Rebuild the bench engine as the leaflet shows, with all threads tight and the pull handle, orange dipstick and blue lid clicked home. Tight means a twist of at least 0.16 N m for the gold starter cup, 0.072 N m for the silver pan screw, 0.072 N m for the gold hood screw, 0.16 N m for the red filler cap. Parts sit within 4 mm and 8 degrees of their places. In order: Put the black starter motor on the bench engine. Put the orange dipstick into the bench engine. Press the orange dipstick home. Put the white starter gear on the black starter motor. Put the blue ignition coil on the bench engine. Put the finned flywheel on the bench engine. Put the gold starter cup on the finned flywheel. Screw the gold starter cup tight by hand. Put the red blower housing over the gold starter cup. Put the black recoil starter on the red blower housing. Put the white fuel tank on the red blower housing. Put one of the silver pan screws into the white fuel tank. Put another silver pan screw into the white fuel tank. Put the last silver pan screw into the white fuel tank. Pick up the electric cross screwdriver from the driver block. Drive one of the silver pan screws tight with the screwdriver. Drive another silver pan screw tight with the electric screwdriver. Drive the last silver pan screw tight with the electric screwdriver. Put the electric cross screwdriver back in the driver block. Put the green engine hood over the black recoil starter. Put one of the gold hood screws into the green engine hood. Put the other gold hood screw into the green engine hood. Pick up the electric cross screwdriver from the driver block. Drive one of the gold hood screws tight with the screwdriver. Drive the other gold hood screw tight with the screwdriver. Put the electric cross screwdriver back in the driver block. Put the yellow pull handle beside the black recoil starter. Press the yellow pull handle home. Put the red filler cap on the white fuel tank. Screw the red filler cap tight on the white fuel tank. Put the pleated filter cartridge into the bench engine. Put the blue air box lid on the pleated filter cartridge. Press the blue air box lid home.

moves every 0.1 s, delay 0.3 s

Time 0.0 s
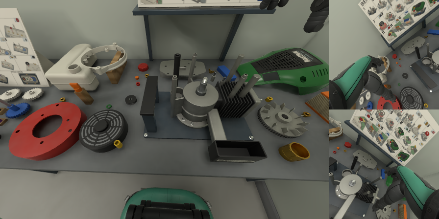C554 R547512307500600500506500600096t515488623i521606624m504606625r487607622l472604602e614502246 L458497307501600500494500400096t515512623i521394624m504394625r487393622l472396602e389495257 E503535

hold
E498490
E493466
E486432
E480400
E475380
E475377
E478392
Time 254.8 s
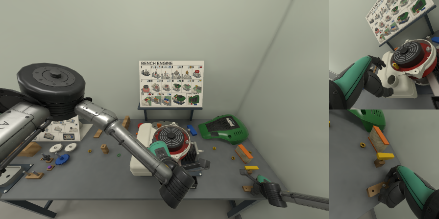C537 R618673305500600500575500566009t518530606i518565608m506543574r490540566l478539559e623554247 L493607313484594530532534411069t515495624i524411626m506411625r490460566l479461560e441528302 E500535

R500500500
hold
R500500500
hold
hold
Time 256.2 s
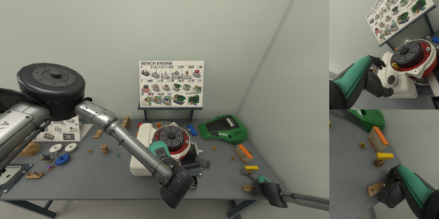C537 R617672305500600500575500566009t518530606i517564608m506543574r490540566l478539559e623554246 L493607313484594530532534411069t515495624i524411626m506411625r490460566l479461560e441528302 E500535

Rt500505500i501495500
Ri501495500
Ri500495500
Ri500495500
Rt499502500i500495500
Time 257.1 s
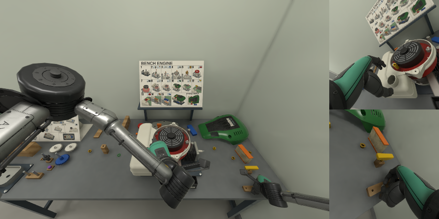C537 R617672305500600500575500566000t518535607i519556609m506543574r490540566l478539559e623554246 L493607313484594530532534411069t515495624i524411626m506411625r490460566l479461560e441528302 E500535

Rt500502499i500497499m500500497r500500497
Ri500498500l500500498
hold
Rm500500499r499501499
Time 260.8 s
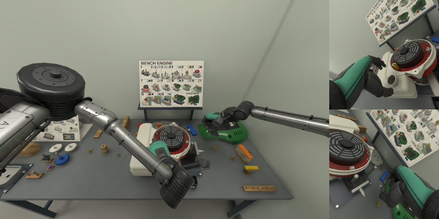C537 R556610355500600500451500587000t517535607i519554608m506543571r490541563l479539557e617542265 L493607313484594530532534411069t515495624i524411626m506411625r490460566l479461560e441528302 E500535

R460482517500481500500
R459484516500481500500
R459485515500481501500
R458487515501481501500
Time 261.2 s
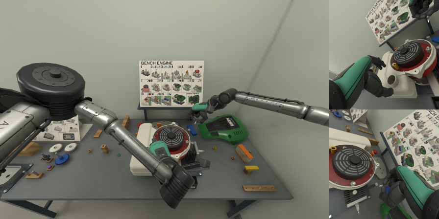C537 R539602362500600500429500570000t517535607i519554608m506543571r490541563l479539557e608540278 L493607313484594530532534411069t515495624i524411626m506411625r490460566l479461560e441528302 E500535

R457490514501481500500e460501525
R456495513501481500500
R456500512500481500500
R462515507500481500500
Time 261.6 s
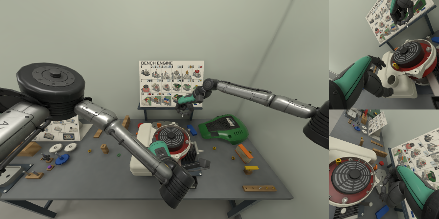C537 R524596368499600500414500551000t517535607i519554608m506543571r490541563l479539557e594542290 L493607313484594530532534411069t515495624i524411626m506411625r490460566l479461560e441528302 E500535

R470526502501481500500
R484536497501482500500
R496539494500484500500
R502531495500491500500
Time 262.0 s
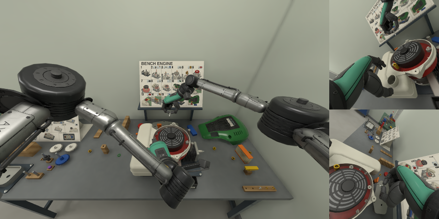C537 R505599373500600499402500521000t517535607i519554608m506543571r490541563l479539557e574545299 L494608313484594530532534411069t515495624i524411626m506411625r490460566l479461560e441528302 E500535

R501519498
R500508500
hold
hold
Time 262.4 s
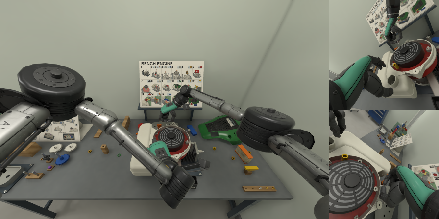C537 R502613371500600499400500503000t517535607i519554608m506543571r490541563l479539557e563553300 L493607313484594530532534411069t515495624i524411626m506411625r490460566l479461560e441528302 E500535

hold
hold
hold
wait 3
R500501500501499498500
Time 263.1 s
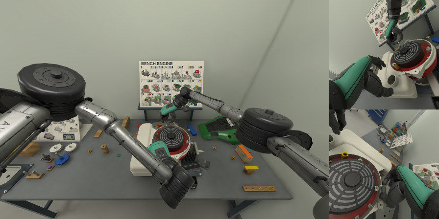C537 R502615371500600500400500503000t517535607i519554608m506543571r490541563l479539557e562554300 L493607313484594530532534411069t515495624i524411626m506411625r490460566l479461560e441528302 E500535

R500502499501499495500
R499502499501500493500
R499503499502500493500e498492502
R499503499502500493500
R500503499501500493500
R499504499501500494500
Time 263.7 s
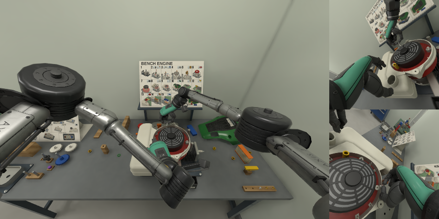C537 R502615371505600501400505502000t517535607i519554608m506543571r490541563l479539557e561553300 L493607313484594530532534411069t515495624i524411626m506411625r490460566l479461560e441528302 E500535

R499505500501500496500
hold
hold
hold
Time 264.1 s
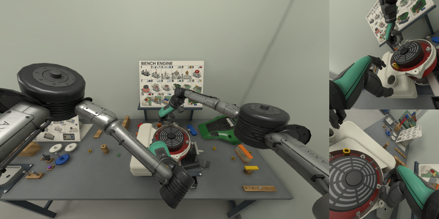C537 R502617371515599503401515502000t517535607i519554608m506543571r490541563l479539557e559551301 L493607313484594530532534411069t515495624i524411626m506411625r490460566l479461560e441528302 E500535

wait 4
R500501499
R500504499500501499500
R500505499
R500504500
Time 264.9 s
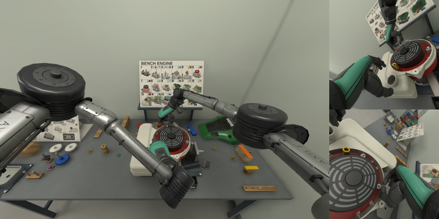C537 R502618371517598503401517503000t517535607i519554608m506543571r490541563l479539557e559551301 L493607313484594530532534411069t515495624i524411626m506411625r490460566l479461560e441528302 E500535

R499503501
R499502501
R499502501
R500503500
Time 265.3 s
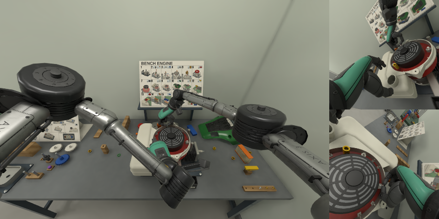C537 R502620371518598503402518504000t517535607i519554608m506543571r490541563l479539557e558552301 L493607313484594530532534411069t515495624i524411626m506411625r490460566l479461560e441528302 E500535

R500504499
R501504500
R501504500
R500504500
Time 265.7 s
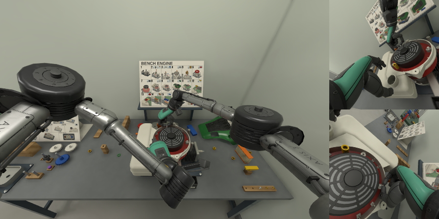C537 R502621371518598503402518503000t517535607i519554608m506543571r490541563l479539557e557552301 L493607313484594530532534411069t515495624i524411626m506411625r490460566l479461560e441528302 E500535

R500504499
hold
R500500500
hold
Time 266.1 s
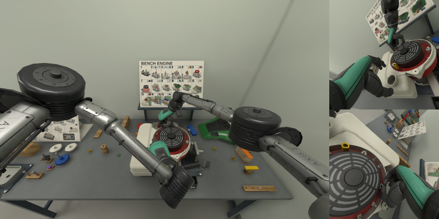C537 R502623371518598503402518504000t517535607i519554608m506543571r490541563l479539557e556553301 L493607313484594530532534411069t515495624i524411626m506411625r490460566l479461560e441528302 E500535

hold
hold
hold
hold
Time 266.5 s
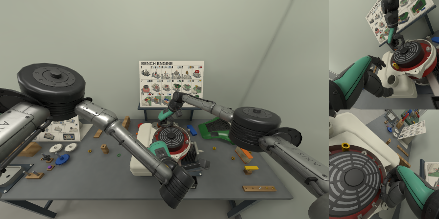C537 R502623371518598503402518504000t517535607i519553608m506543571r490541563l479539557e556553301 L493607313484594530532534411069t515495624i524411626m506411625r490460566l479461560e441528303 E500535

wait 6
R500499500
R500497500
hold
R499498499
R499500498499500500500
hold
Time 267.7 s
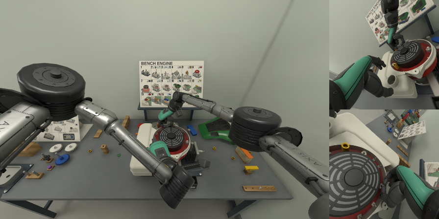C537 R502622371518598503402518503000t517535607i519554608m506543571r490541563l479539557e557553301 L493607313484594530532534411069t515495624i524411626m506411625r490460566l479461560e441528302 E500535

hold
R500501499
R500502499
R500503500
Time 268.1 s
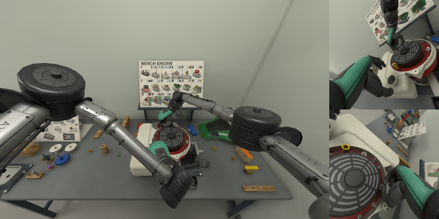C537 R502622371518598502402518503000t517535607i519554608m506543571r490541563l479539557e556553301 L493607313484594530532534411069t515495624i524411626m506411625r490460566l479461560e441528302 E500535

R500502500
hold
R500500500
hold
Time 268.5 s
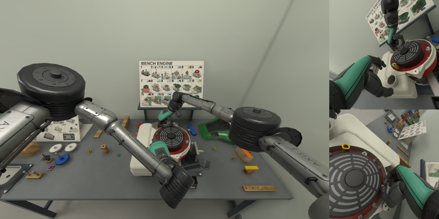C537 R502623370518598502402518503000t517535607i519553608m506543571r490541563l479539557e556554301 L493607313484594530532534411069t515495624i524411626m506411625r490460566l479461560e441528302 E500535

hold
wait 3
R500499500
R500498500
R500497500
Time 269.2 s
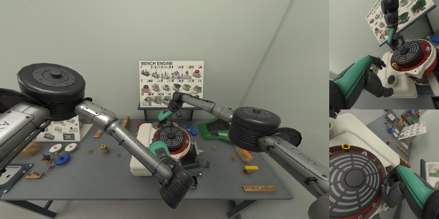C537 R502623370518598502402518503000t517535607i519553608m506543570r490541563l479539557e556554301 L493607313484594530532534411069t515495624i524411626m506411625r490460566l479461560e441528302 E500535

R500498501
R501499502
R501500502
R500500502
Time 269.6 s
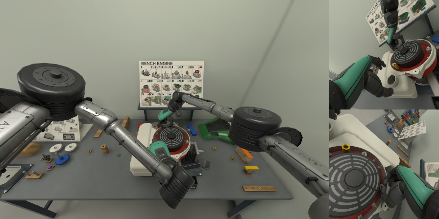C537 R502622370518598502402518503000t517535607i519553608m506543570r490541563l479539557e556553301 L493607313484594530532534411069t515495624i524411626m506411625r490460566l479461560e441528302 E500535

R500501501
R500502500501500501500
hold
R501502500500500500500
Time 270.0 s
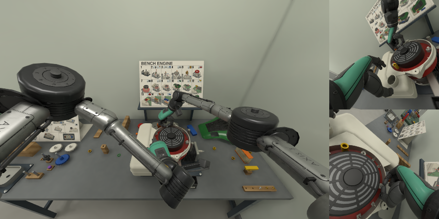C537 R502622371518598502402518503000t517535607i519553608m506543570r490541563l479539557e555553301 L493607313484594530532534411069t515495624i524411626m506411625r490460566l479461560e441528302 E500535

R500502500
R500500500500500500500
hold
hold
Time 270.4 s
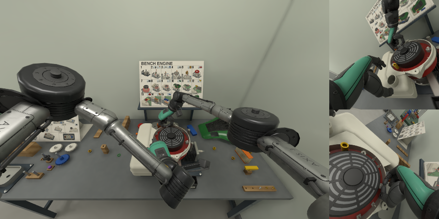C537 R502623372517599503401517503000t517535607i519553608m506543570r490541563l479539557e555554301 L493607313484594531532534411069t515495624i524411626m506411625r490460566l479461560e441528303 E500535

hold
hold
hold
Rt501502499
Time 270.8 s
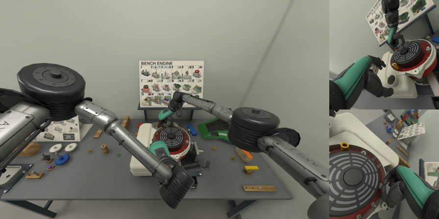C537 R502623371517599503401517503000t517535607i519553608m506543570r490541563l479539557e556554301 L493607313484594530532534411069t515495624i524411626m506411625r490460566l479461560e441528302 E500535

Rt500501500i500499500
Rt500499500i500501500
Ri500502500
Rt500498500i500503500
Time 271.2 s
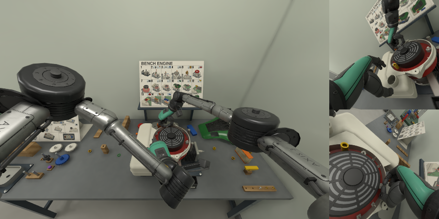C537 R502623371517599503401517503000t517535607i519553608m506543570r490541563l479539557e556554301 L493607313484594530532534411069t515495624i524411626m506411625r490460566l479461560e441528302 E500535

R500499500t500497500i500504500
R500495500500501500500t500494500i499508500
R500489500t500494501i498511500m500500502r500500502l500500502
R500484500t500498500i499507500
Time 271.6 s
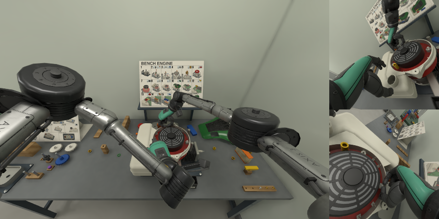C537 R502623371517599503401517503000t517534607i519554608m506543570r490541563l479539557e556554301 L493607313484594530532534411069t515495624i524411626m506411625r490460566l479461560e441528302 E500535

R500483499m500500502r500500502
R500486499m500500502r500500502l500500501
R500489500
hold
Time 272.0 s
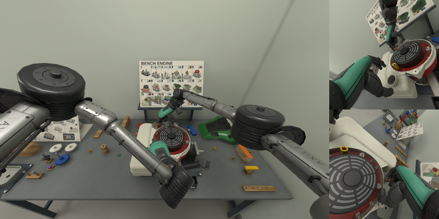C537 R502618371517599503402517504011t517528607i518565608m506543572r490541565l478539558e558552301 L493607313484594530532534411069t515495624i524411626m506411625r490460566l479461560e441528302 E500535

R500498500i500499500
hold
hold
hold
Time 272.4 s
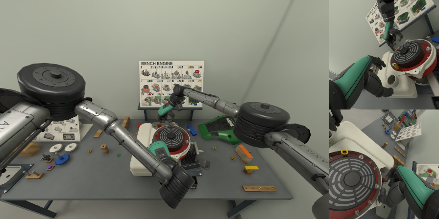C537 R502614371517599503402517504010t518529607i518565608m506543574r490541566l478539559e559550301 L493607313484594530532534411069t515495624i524411626m506411625r490460566l479461560e441528302 E500535

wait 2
B502497495
B506490482
B511479464
B515470449
B518464440
B519464438
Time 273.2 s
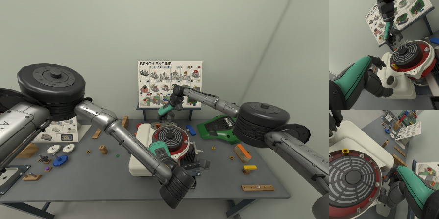C537 R502614372517598503402517504009t518529607i518564608m506543574r490541566l478539559e560550302 L494607313485594531532534411069t515495624i524411626m506411625r490460566l479461560e442528303 E500535

R502500499500500500500 B517468444
R497498497 B512476458
R494497496 B507486476
hold
